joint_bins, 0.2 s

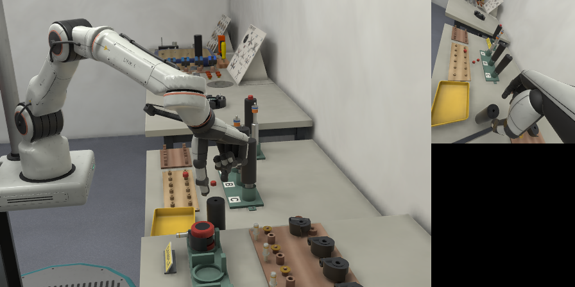R joints 50 37 69 -113 -99 103, 551 -385 187, 0 0 -100, 65 76 0, 41, tips 22 23 177, 22 109 178, 9 62 106, -14 57 94, -31 55 85. Torso joints 397. Base. Camera 425 -1483 701, 11 93 -35, 99 -13 -3

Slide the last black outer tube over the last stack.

128 129 133 125 135 121 78 128 128 128 128 128 128 128 128 128 128 128 128 128 128 128 128 128 128 128
